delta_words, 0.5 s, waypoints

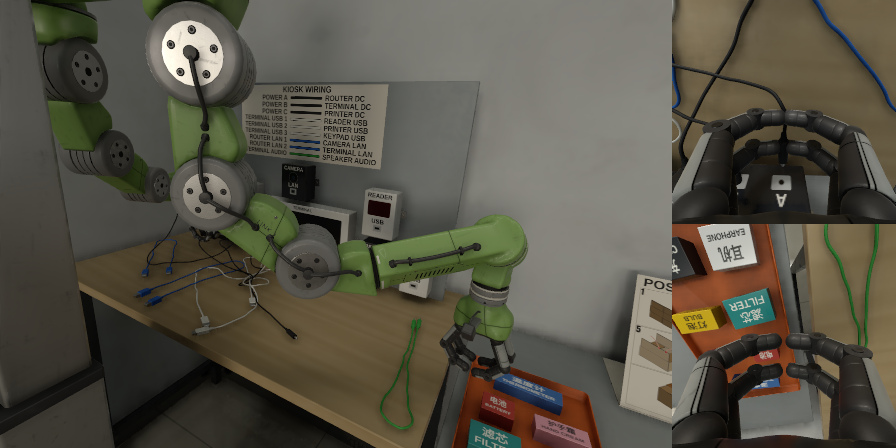R 280 414 515, 3 100 4, -78 0 63, 3, tips 19 -9 131, 18 10 130, -18 9 131, -18 -9 130. L -469 441 1189, 2 100 2, -88 1 48, 0, tips 19 5 129, 18 -5 129, -18 -11 129, -18 10 129. Base. Camera 1336, 2 28 96, 100 -6 0

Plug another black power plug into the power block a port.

R near 1 open 1t500500500i500500500m500499499r500500499 L right 10 away 18 tipaway 1 open 1t499482484i500528476m500528477r500472476 B500500500
